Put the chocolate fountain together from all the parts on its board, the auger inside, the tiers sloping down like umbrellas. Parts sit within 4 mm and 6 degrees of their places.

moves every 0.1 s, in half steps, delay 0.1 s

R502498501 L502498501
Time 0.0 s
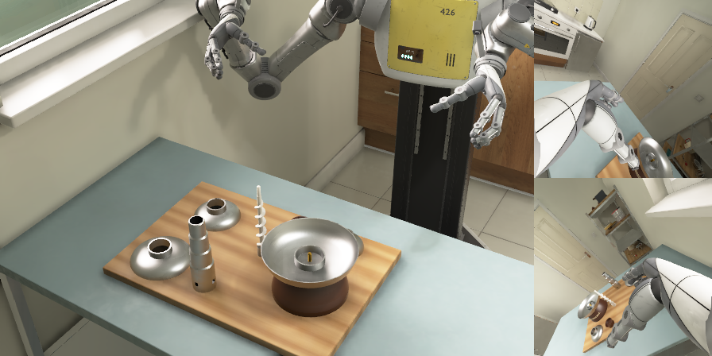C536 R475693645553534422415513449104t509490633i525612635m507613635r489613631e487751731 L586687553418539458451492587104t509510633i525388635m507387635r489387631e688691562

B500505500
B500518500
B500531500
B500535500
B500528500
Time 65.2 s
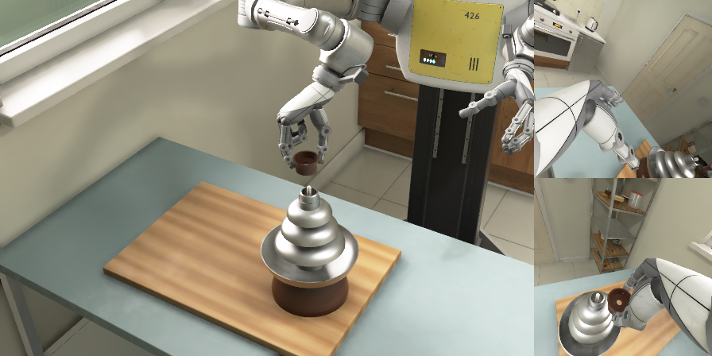C536 R510691530507596471402501480024t514521634i516575635m507548568r489546560e494651626 L600687547418539458451492587104t509510633i525388635m507387635r489387631e701691556

R502502458t499512498
R500514473t499512498
R499512488t499512498
Rt499512498
Rt499512498
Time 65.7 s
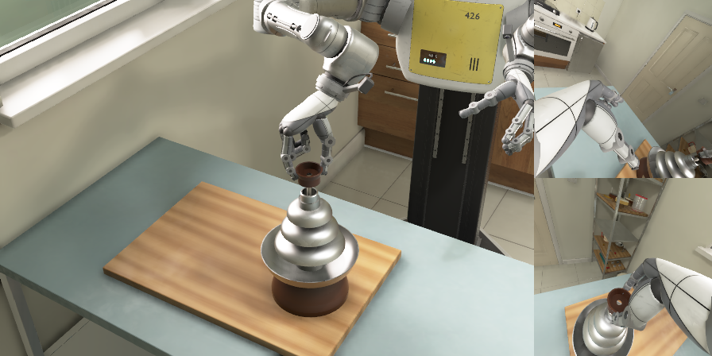C536 R510692520506595471402500480024t514521634i516575635m507548568r489546560e499652621 L600687547418539458451492587104t509510633i525388635m507387635r489387631e701691556

Rt499512498
R501502502t499512498
R501514504t499512498
R500526506501500502500t499512498
R499530504t499512498
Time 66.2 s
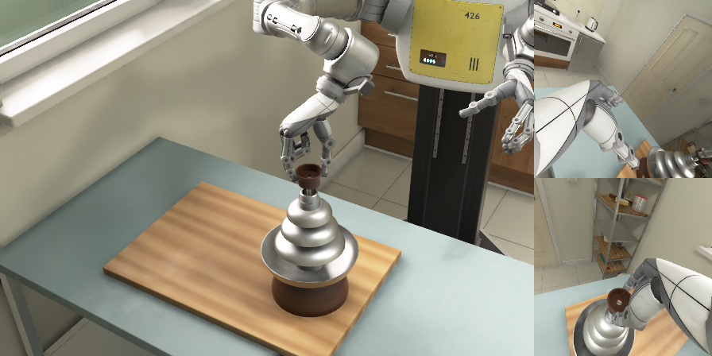C536 R510694521506595470402500480024t514521634i516575635m507548568r489546560e499653621 L600687547418539458451492587104t509510633i525388635m507387635r489387631e701691556

R499526504t498512498
R499522504t498512498
R499518502t498512498
R501510502t498512498i502488498
Rt498512498
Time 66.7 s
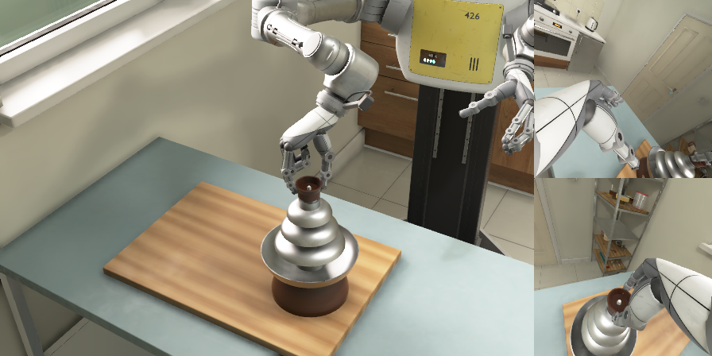C536 R510701521505595471402499480024t514521634i516575635m507548568r489546560e498656621 L600687547418539458451492587104t509510633i525388635m507387635r489387631e701691556

Rt498512498
Rt498512498
Rt498509498i501491498
Rt499503500i500497500
Rt500499500i500501500
hold
Rt500499500i500501500
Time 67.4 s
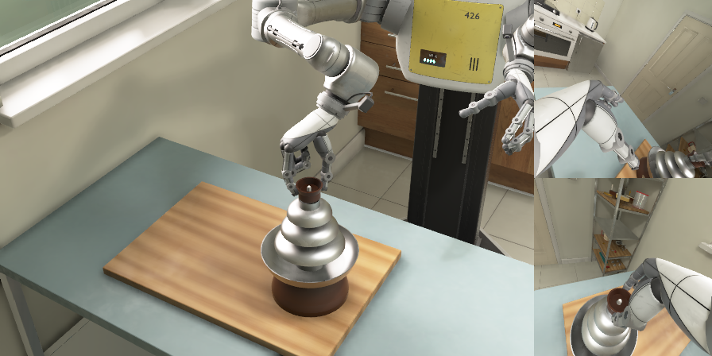C536 R510701521505595471402499480026t514520634i517576636m507548568r489546560e498656621 L600687547418539458451492587104t509510633i525388635m507387635r489387631e701691556

Ri500501500
Rt499497500i500503500
Rt499494500i500508500m500499504r500499503
Rt499493500i500510500m500499507r500499506
Rt500496500m500498508r500499507
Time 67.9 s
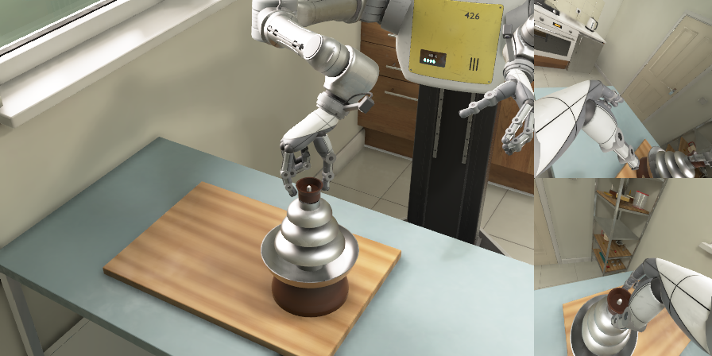C536 R510701521505595471402499480035t513514634i517584636m507547572r489545563e498656621 L600687547418539458451492587104t509510633i525388635m507387635r489387631e701691556

Rt500499500m500500507r500499506
Rt500501500m500500505r500499505
R499496504t500501500i500502500r500499504
R498480509t500496500i500505500m500500502
R498460515t499495500i499506500
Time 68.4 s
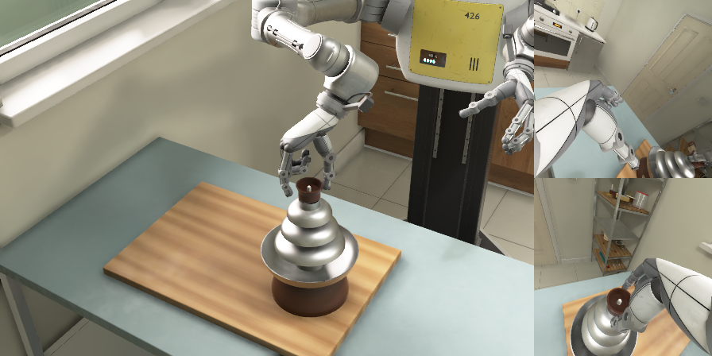C536 R510701521505595471402499480038t512513634i517588636m507547579r489544571e498656621 L600687547418539458451492587104t509510633i525388635m507387635r489387631e701691556

R498446521i500504500
R498442528
R498444544
R502450562
R505458580
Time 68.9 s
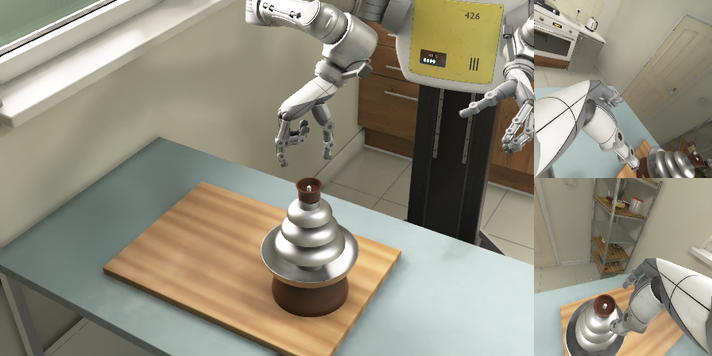C536 R510687529505595470402499480045t512509634i516593636m507547580r489544571e495649626 L600687547418539458451492587104t509510633i525388635m507387635r489387631e701691556

R506468590
R506480586
R505488574
R504494555
R502496537
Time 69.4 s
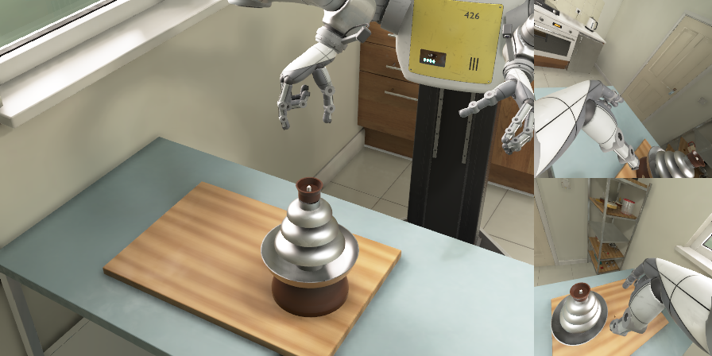C536 R511680551505595470402499480045t512509634i516593636m507547580r489544571e484644642 L600687547418539458451492587104t509510633i525388635m507387635r489387631e701691556

R504498520
R502498508
hold
hold
hold
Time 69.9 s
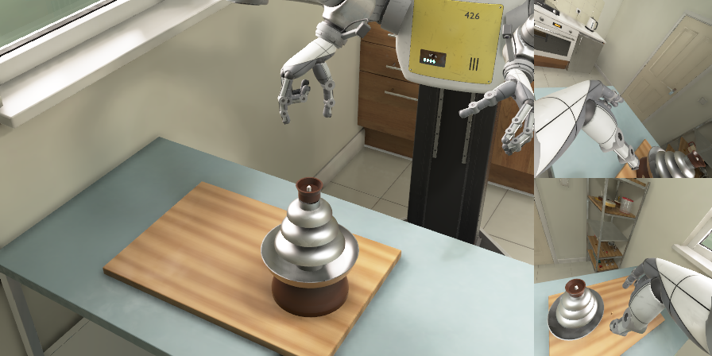C536 R512680553505595471402499480045t512509634i516593636m507547580r489544571e483643643 L600687547418539458451492587104t509510633i525388635m507387635r489387631e701691556

hold
hold
hold
hold
hold
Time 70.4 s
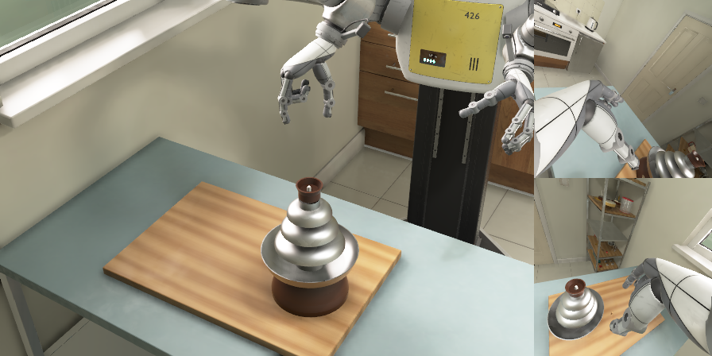C536 R512680553505595471402499480045t512509634i516593636m507547580r489544571e483643643 L600687547418539458451492587104t509510633i525388635m507387635r489387631e701691556

hold
hold
hold
hold
hold
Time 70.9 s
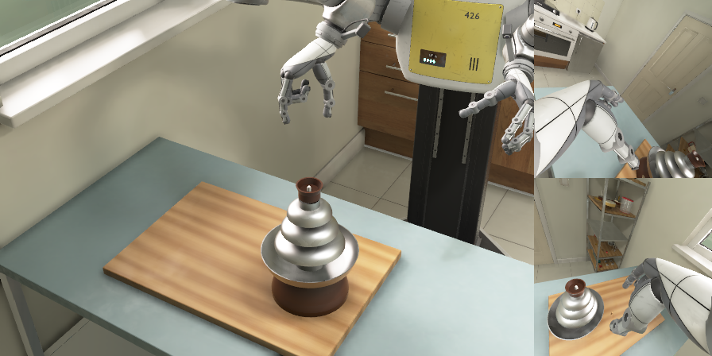C536 R512680553505595471402499480045t512509634i516593636m507547580r489544571e483643643 L600687547418539458451492587104t509510633i525388635m507387635r489387631e701691556

done
